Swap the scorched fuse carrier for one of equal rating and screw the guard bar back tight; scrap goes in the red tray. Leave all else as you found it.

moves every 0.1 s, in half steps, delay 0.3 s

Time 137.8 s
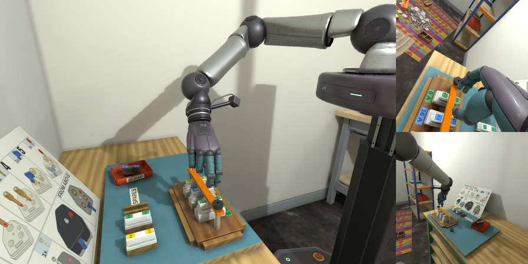C519 R504572372500600500512500401035t514522624i523572625m506572625r490539564l479539559e548480460

R471516637500588500500
R476528624500590500500
R483542603501590501500
R491552582501590501500
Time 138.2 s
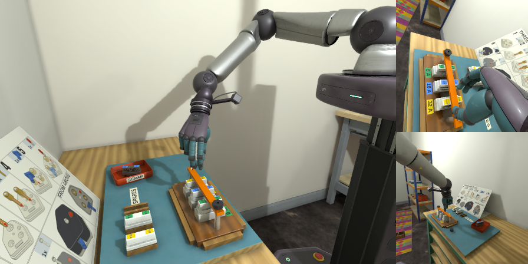C519 R498572395500600500466500406035t514522624i523572625m506572625r490540565l478539559e561473470

R496562565501590501500
R498566558501590501500
R498564552501584501500
R499558548504576501500
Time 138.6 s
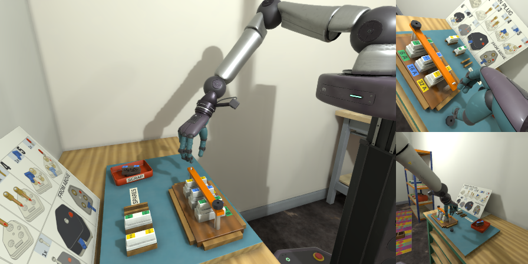C519 R495578412500600499426500433036t514522624i523572625m506572625r490540566l478539559e563463469

R500540534504552501500
hold
hold
R503502500
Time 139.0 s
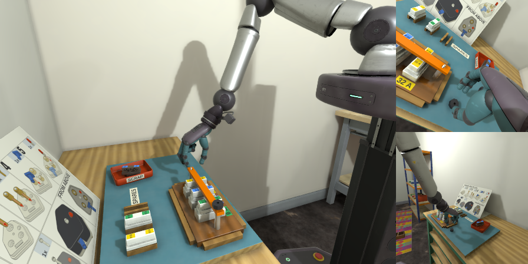C519 R494588421500600499404500473036t514522624i523572625m506572625r490540566l478539559e550457453

hold
R503500497500500500500
hold
hold
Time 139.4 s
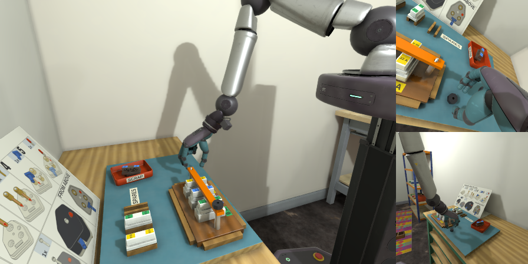C519 R494591423499600500401500485036t514522624i523572625m506572625r490540566l478539559e546457448

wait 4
R500514497
R496528496
R496540496
R497540497
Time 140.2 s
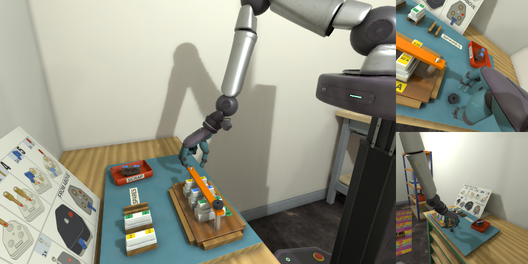C519 R494592423500600500401500485036t514522624i523572625m506572625r490540566l478539559e546457448

R500528500
hold
hold
Rt501505501i500494500m500494500
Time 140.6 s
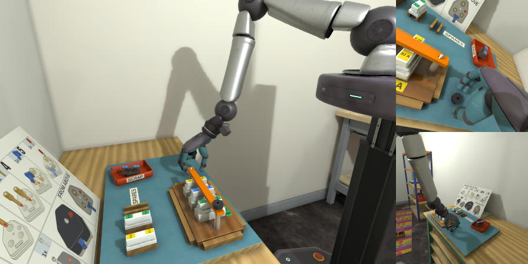C519 R494597423500600500401500485036t514522624i523572625m506572625r490540566l478539559e544462448

Rt501511501i500488500m500488500
Rt501511500i500488500m500488500
Rt500503499i500498499m500498499
Rt501507497i500498498m500498498r500500499l501500499
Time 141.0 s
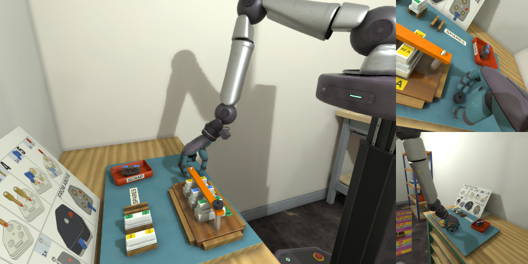C519 R494599423500600500401500485034t514523624i523571626m506571625r490540566l478539559e543464448

Rt501513496i499496498m500497497r500500497l501500497
Rt501513496i499494498m500495498
Rt501511497r500500497
Rr500500497l500500498
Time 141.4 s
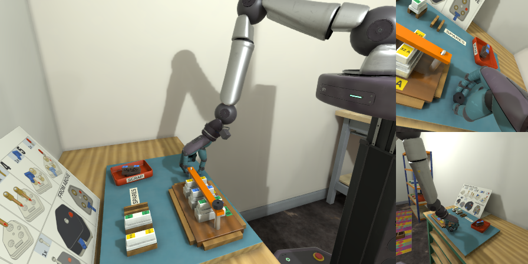C519 R494599423500600500401500485021t515528624i524564625m506564625r490540566l479539559e543464448

Rl500500498
Rr500500497l500500498
Rr500500497l500501498
hold
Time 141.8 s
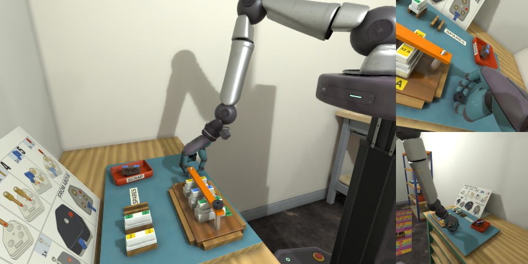C519 R494599423500600500401500485019t515530624i524564625m506564625r490540561l479540556e543464448

R501496499r500501498l500501498
R503482497500498500500
R501464496500494500500
R503452492500482500500m500495498r499501499l500501499
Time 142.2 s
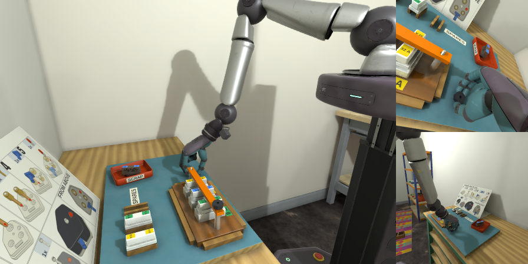C519 R494599423500600500401500485019t515530624i524564625m506564625r491540558l479540553e543464448

R503446486500468500500
R504442479500458500500
R503438475500452500500r500501499l500500499
R503436469500450500500
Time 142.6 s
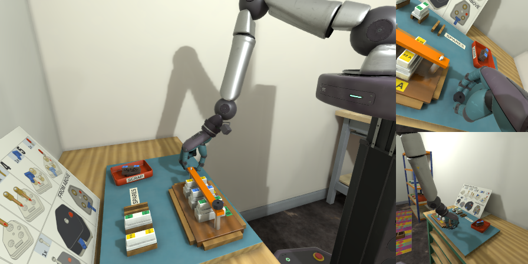C519 R494594422500600500402500480019t515530624i524564625m507564625r490541557l478541552e545460449

R503436466500450500500
R503442466500450500500
R500448466500452500500
R498458463500452500500
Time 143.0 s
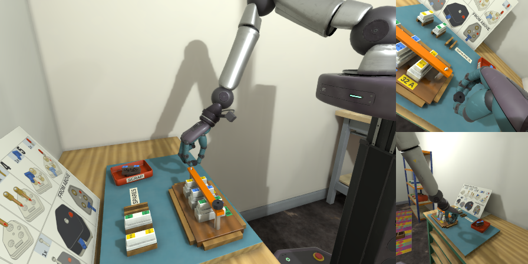C519 R494584418500600500410500456019t515530624i524564625m507564625r490542556l478542551e553456456

R495466458500452500500
R491476445499450501500
R489488435497452500500
R489502443497458500500
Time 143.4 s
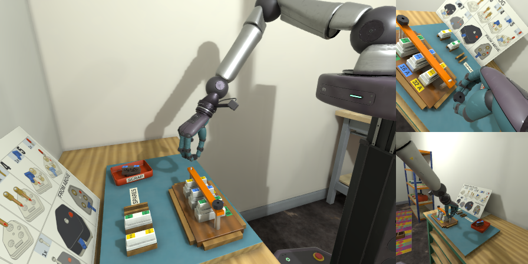C519 R494577412500600501425500434019t515530624i524564625m507564625r490542556l478542551e561460466

R493514456500468500500
R496514473500480500500
hold
hold
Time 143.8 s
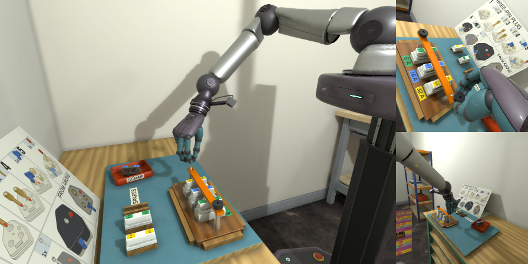C519 R492575403500600500443500418019t515530624i524564625m507564625r490542556l478542551e563470470

hold
hold
R504504501500498500500
R506508503
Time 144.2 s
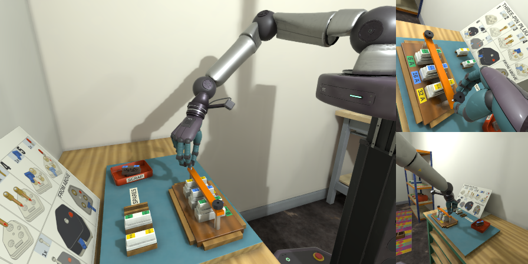C519 R492577401500600500449500414019t515530624i524564625m507564625r490542556l478542551e561475470

R506510503499498501500
R504510501
R504508501
R503508500500504500500
R504508499501534499500
